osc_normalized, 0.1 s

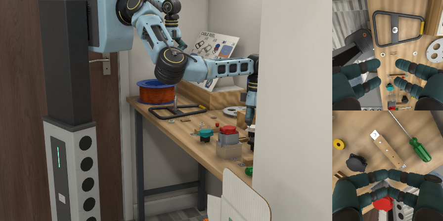R 262 -590 120, -2 -1 -100, -90 -44 2, 0, tips 19 -6 109, 19 7 109, -19 6 110, -19 -7 110. L 439 -15 290, 0 1 -100, 89 -46 0, 22, tips 19 19 109, 19 -19 109, -19 -19 109, -19 19 109. Base. Camera -914 -1341 575, 68 68 -28, 71 -71 -1

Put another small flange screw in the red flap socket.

[0.018, 0.105, 0.011, 0.003, 0.011, 0.116, 1.00, 0.000, 0.000, 0.000, 0.000, 0.008, -0.002, 0.000, 0.000, 0.000, 0.000, 0.000, 0.000, 0.000, 0.000, 0.000, 0.000, 0.000, 0.000, 0.60, 0.000, 0.000, 0.000, 0.000, 0.000, 0.000, 0.000, 0.000, 0.000, 0.000, 0.000, 0.000, 0.000, 0.000, 0.000]
